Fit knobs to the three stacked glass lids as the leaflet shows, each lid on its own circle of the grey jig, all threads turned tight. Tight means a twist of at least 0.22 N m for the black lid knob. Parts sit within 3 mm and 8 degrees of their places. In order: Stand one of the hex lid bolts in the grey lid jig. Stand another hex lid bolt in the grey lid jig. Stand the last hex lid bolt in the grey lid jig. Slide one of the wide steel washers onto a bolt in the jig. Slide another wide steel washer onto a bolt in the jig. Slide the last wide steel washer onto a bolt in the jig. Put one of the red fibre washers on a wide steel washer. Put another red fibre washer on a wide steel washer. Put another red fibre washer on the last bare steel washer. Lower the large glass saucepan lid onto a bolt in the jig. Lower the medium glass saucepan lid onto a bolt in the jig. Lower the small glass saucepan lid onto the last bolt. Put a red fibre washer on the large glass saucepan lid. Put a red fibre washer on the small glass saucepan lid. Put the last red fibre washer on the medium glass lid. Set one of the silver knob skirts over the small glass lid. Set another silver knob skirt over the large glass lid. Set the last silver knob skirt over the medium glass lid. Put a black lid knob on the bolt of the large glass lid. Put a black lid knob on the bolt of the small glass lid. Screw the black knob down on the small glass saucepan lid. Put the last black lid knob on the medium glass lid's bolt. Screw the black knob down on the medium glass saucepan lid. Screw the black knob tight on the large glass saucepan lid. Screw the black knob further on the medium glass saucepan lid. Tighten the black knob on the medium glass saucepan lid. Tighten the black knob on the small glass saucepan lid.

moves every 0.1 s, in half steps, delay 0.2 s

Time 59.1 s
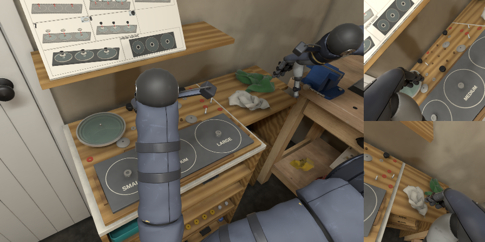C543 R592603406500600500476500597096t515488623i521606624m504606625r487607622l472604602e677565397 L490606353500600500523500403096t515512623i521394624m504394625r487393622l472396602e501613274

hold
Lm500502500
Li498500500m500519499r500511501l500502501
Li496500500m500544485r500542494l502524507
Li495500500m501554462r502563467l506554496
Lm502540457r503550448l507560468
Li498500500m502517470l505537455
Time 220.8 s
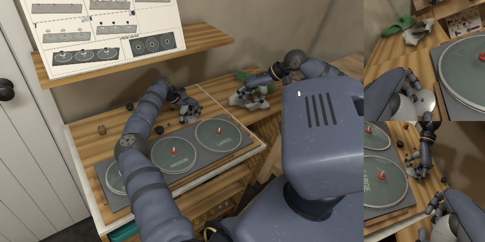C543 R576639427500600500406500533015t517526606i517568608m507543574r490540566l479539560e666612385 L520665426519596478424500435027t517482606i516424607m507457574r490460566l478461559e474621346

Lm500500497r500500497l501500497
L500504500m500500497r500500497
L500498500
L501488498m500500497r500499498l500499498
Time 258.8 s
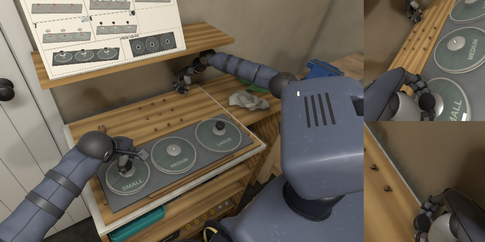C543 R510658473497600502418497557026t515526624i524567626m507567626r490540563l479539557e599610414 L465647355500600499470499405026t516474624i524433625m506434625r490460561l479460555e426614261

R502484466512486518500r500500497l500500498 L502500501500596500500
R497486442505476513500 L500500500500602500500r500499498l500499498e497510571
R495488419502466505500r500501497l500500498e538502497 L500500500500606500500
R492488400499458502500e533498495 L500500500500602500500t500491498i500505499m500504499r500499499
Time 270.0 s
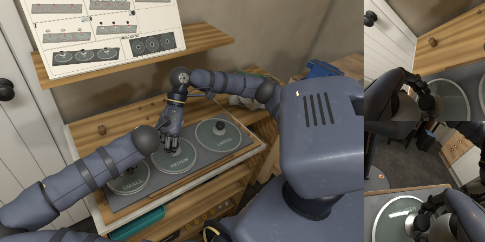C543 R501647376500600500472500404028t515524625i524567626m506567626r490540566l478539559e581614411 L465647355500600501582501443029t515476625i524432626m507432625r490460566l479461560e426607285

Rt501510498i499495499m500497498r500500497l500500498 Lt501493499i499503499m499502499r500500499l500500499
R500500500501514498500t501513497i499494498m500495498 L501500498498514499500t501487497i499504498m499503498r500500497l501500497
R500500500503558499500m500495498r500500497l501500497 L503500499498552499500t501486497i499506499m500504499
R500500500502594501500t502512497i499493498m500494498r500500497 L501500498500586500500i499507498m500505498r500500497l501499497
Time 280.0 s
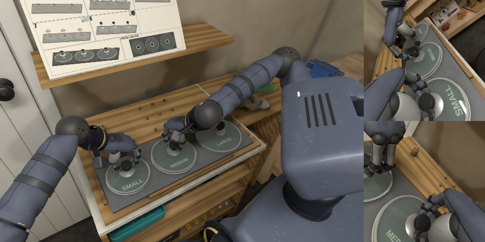C543 R502648376500600499446500584026t515526625i524566626m506567625r490541557l478541551e578582404 L465648355500600500409500459027t515474624i523433625m506433625r490458557l478458551e425614273

R501500498501552498500t500501500i500501500m500499500l501500500 L502500501500548500500t500499500i500501500m500501500r500501500
Rt500499500i500502500m500502500l500499500 Lt500501500i499499500m500499500r501501501
Rt501498500i500503500m500503500l500499500 Lt499503500i499497500m500497500
Rt501497500i500504500m500504500 Lt499503500i500497500m500496500
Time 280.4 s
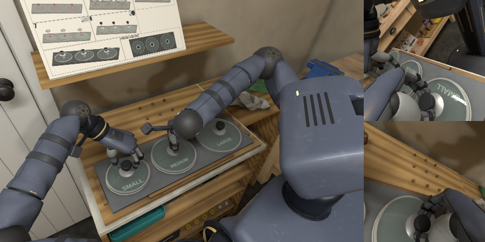C543 R502648376500600500488500599028t514524625i524567626m506568626r490542557l479541552e567581399 L465648355500600500400500499029t515476624i524432625m506432625r490459557l478458551e426615283

R500500500t500496500i500505500m500504500r500500502l501500502
Rt500498500l501500503 Lt500501500i500498500r500500502l500501501
Rr500499506l500499503 Ll500502503
Rr500499504l500499505 Li500499500r499501505l501503504
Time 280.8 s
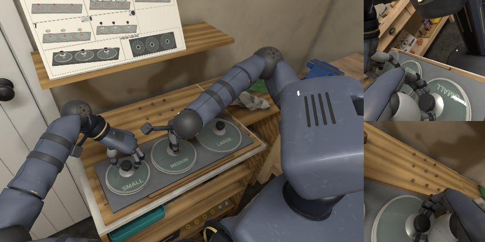C543 R502648376500600500487500599036t515521625i524572626m506572626r490541558l478540553e567581399 L465648355500600500400500499035t515478624i524429625m506428625r491459557l478458551e426615283

R500490500500484500500r500500502 L500500500500482500500l501501505
R500470500500448500500i500499500r500500502l501500504e552484516 L500500500500446500500e496492450
R509458504500418500500r500500502l501500502e591488532 L500500500500418500500m501499500r500500502l500500503
R530462516500408500500r500500502e621506543 L501496498502410501500r500500502
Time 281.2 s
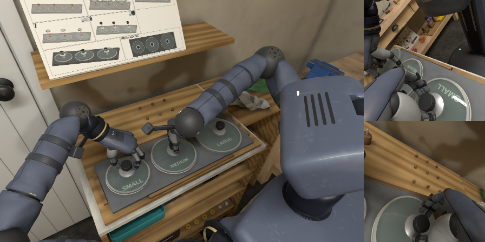C543 R501645377500600500471500596037t515521625i524573626m506573626r490541563l478539558e572580400 L465648355500600500402500481035t515478624i524428625m506428625r490460562l479461557e425614279

R549476528499408502500r500500502e645530547 L503498499502410501500r500500502l500500502
R565492540499412502500e660546539 L502500501500416500500r500500502
R576500545498420499500 L502500501501422498500r500500502
R582502547498426499500 L500498500501428498500
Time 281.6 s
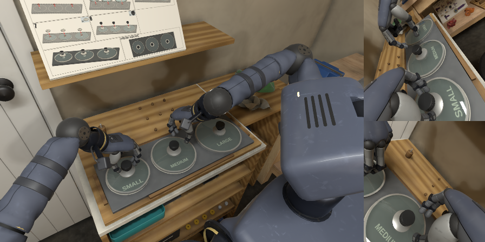C543 R510640382500600500418500557037t515521625i524572626m506573626r490541565l479539559e601584409 L465648355499600499433499425036t515478624i524428625m507427625r490460565l479461559e425612264

R581500549500430500500 L501498498500430500500
R581500549500432500500 L500500500500432500500
R579500548500432500500 L500500500500432500500
R572500545500428500500e564558485 L500500500500428500500
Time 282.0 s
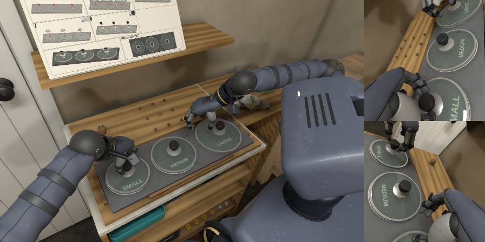C543 R528640392500600500400500508037t515521625i524572626m506573626r490541566l479539559e630596407 L465648355500600500480500402036t515478624i524428625m507427625r490460566l479461560e426610259

R565502540500422500500e535548491 L500500500500422500500
R553512533498414499500e504532502 L500500500500414500500
R538520523499410497500 L500500500500408500500
R518534513501406498500 L500500500500406500500e503476597
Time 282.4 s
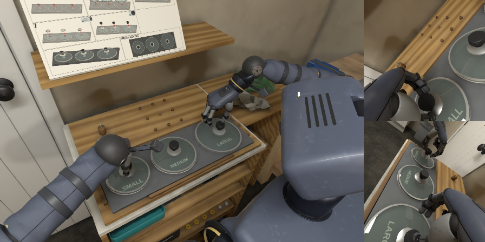C543 R542640400499600500411499454037t515521625i524572626m506573626r490541566l479539559e639606405 L465648355500600500536500407036t515478624i524428625m507427625r490460566l479461560e425609267

R505540504501410498500t500506500i500495500m500495500 L499500502499412502500t500496500i500504500m500504500
R500530500501442498500i500494500m500494500 L499500502499444502500t500495500i500505500m500505500
Rt500506500i500494500m500494500 L500500500t500495500i500505500m500505500
Rt500501500i500499500 Lt500501500i500505500m500505500
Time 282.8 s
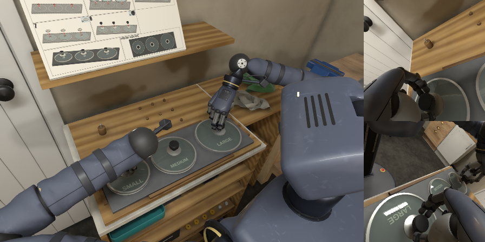C543 R545647402500600500451500413029t515525625i524569626m506569626r490541566l479539559e629610409 L465648355500600501581501442030t515476624i524431625m507430625r490460566l479461560e426605284

Rt500506499i499497499m500498499 L501500498498500499500t500499500i500501500m500501500
Rt501511497i499496498m500496498r500500498l500500498 Lt500494499i500502499m499502499r500500499l500500499
R500500500498508499500t501514496i499494498m500495497r500500497l501500497 L500500500498508499500t501488497i499503498m499503498r500500497l500500497
R500500500500544500500 L501500498498544499500t501487497i499505499m500505498l501500497
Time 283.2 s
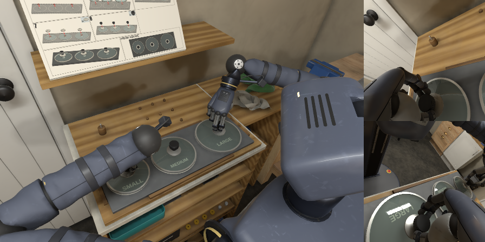C543 R545647402500600500452500412027t515526625i524567625m506568626r490541565l479539559e629610410 L465648355500600500582500443029t515476625i524433625m507432626r490460566l478461559e427605285

R500500500500582500500t501511497r500500497l501501497e569494474 L501500498500582500500r500500497
R501498498500598500500r500500497 L501500498502602501500i499506499r500500497l501499498
R501500498500600500500l500500498 L501500498502606501500m500506498l501500498
R500500500502596501500r500501497l500500498 L498500499500600500500t499490497r500500497l500500498
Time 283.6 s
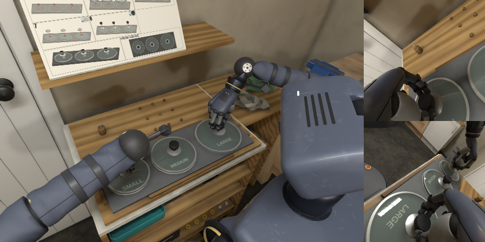C543 R545647402501600500416500445026t514526624i524567625m507568625r490541561l479540555e640609405 L465648355500600499545499410026t516473624i523433625m507432625r490460562l479460556e425608270

R500498500502590501500e541486477 L498500499501592498500l500500498
R500498500499584502500r500501497l500501498 L500500500501586498500t498490498r500499497l500500498
R500500500499582502500 L500500500501584498500
R500500500500584500500 L499500502501584498500r500499498l500499498e498504514
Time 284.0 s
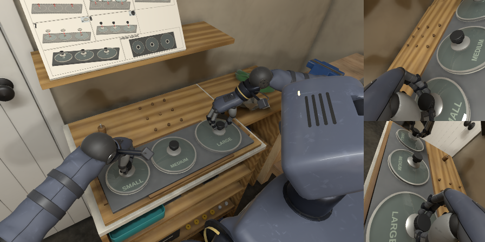C543 R545647402500600500400500509026t514526624i524567625m507568625r490541558l479540553e648607400 L465648355499600499477499403026t516474624i523433625m506432625r490460559l479460553e426611260

R500500500500588500500t502511498r500501499l500501499 L497500501501588498500
R500500500500594500500e445472526 L499500502500594500500
R500500500500600500500 L500500500500600500500i500505499m500505499r499499499l500499499
R499500502500606500500 L500500500500606500500
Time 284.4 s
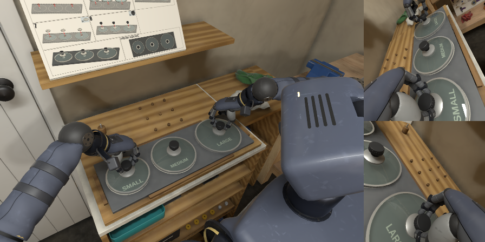C543 R545648402500600500420500560026t514527624i524567625m507568625r490542557l478541552e646606402 L465648355500600500429500430026t516474624i523433625m506432625r490459557l478459552e425612263

R499500502501600498500t502508498i499496499m500495499e388470535 L500500500500602500500t498492498i500504499m500504499r500499499
R500498500501564498500t501503500i500499500m500498500 L501500503500564500500t500497499i499501499m500502499r501500500
R500498500501518498500t500499500i500501500m500501500 L502500501500518500500t500501500i499499500m500499500l500501501
R503500499499462497500t500498500i500502500m500503500 L501500498499462502500t500502500i499498500m500498500r500501501e495492467
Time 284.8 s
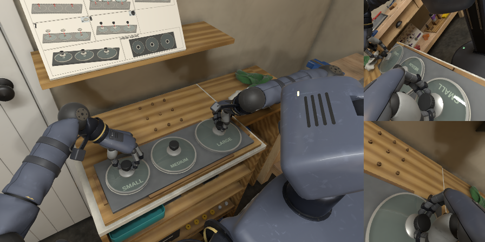C543 R545647402499600500481500598027t514526624i524567625m507568625r490542556l478541551e624598410 L465648355500600501400500496027t516474624i524433625m507432625r490458556l478458551e426614282

R503500499499418497500t500497500i500504500m500504500 L501500498499418502500t499503500i500497500m500497500
R503500499500400500500m500503500 L501500498500398500500t500503500i500497500m500497500
R500500500499398502500e594528461 L500500500500398500500
R500500500499402502500t500498500r500499502l500499501 L500500500500404500500i500498500r500500502l501500502
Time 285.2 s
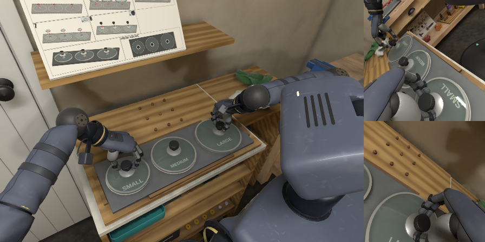C543 R545647402501600500439500579034t514523625i524571625m507572625r490542556l478541551e638603406 L465648355499600500413499451033t516478624i523430625m507429625r490459557l478459552e425613270

R500500500499408502500r500498506l501498505 L500500500503410499500t500501500r500501504l500500503
R500500500499414502500l500499504 L500500500503414499500l500501503
R499500502499418502500i499501500 L500498500500416500500r499499504l501502503e502486486
R499500502499416502500r500500502l500500502 L500498500500414500500r500499504l501502503
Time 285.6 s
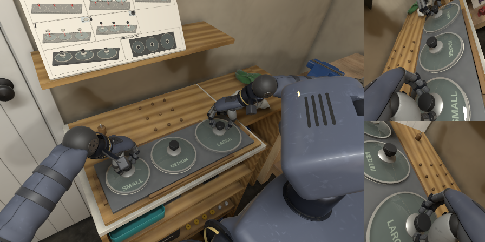C543 R545647402501600500403501523036t514521625i524572625m507572625r490540561l478540555e648607400 L465648355500600500463500407036t516479624i523428625m507428625r490460561l478460555e426611260

R499500502499412502500r500500502 L500500500500410500500r500500504l501501503
R500500500500408500500r500500502 L500502500500406500500r500501503
R498500499500404500500r500500502l500500502e442506531 L499500502500402500500e496478577
R497500501500398500500r500500502 L499500502500396500500l500499501
